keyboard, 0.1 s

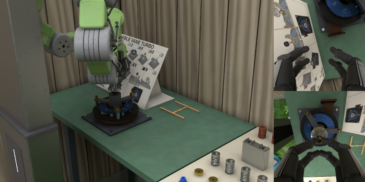R -103 582 1474, 0 100 0, 78 0 62, 7, tips 19 -11 146, 18 12 146, -18 5 143, -18 -5 143. L -112 629 1693, 0 100 0, -91 0 -41, 53, tips 18 34 147, 18 -34 147, -18 -34 146, -18 34 147. Base. Camera 773, -1 40 92, 100 3 0

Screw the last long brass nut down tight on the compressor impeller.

R> d1 w1 q3 x7 thumb 0 -10 5 index 0 13 7 middle 0 9 6 ring 0 -9 6
